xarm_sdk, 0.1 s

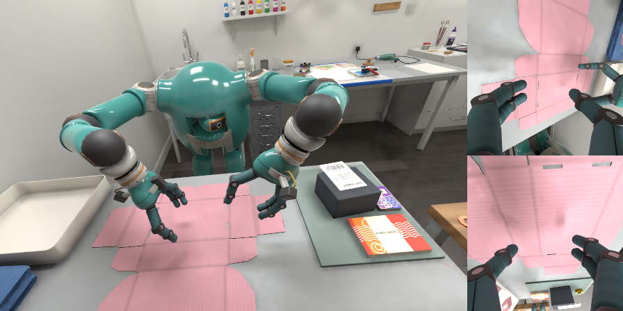R 618 -49 885, -4 33 -94, -100 0 4, 86, tips 0 -52 146, 12 50 147, -12 50 147. L 650 133 941, 0 -54 -84, -1 -84 54, 67, tips 0 47 146, 12 -37 147, -12 -37 147. Base. Camera 971 122 1293, -83 -2 -56, 3 99 -9
right.set_servo_cartesian([618.5, -49.4, 885.1, 177.3, 19.5, -91.0])
right.set_gripper_position(576)
right.move_thumb(0.0, -52.4, 146.4)
right.move_index(11.5, 50.2, 147.1)
right.move_middle(-11.5, 50.2, 147.1)
left.set_servo_cartesian([650.0, 132.6, 941.3, 147.5, 0.0, -0.5])
left.set_gripper_position(448)
left.move_thumb(0.0, 46.9, 146.0)
left.move_index(11.5, -36.7, 146.9)
left.move_middle(-11.5, -36.7, 146.9)
base.move(0.0, 0.0, 0.0)

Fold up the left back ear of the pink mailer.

right.set_servo_cartesian([619.8, -49.9, 880.1, 177.3, 19.5, -91.0])
right.set_gripper_position(616)
right.move_thumb(0.0, -55.0, 145.4)
right.move_index(11.5, 53.9, 146.2)
right.move_middle(-11.5, 53.9, 146.2)
left.set_servo_cartesian([650.9, 133.0, 935.3, 147.5, 0.0, -0.5])
left.set_gripper_position(351)
left.move_thumb(0.0, 37.9, 146.0)
left.move_index(11.5, -31.7, 146.9)
left.move_middle(-11.5, -31.7, 146.9)
base.move(0.0, 0.1, 0.0)
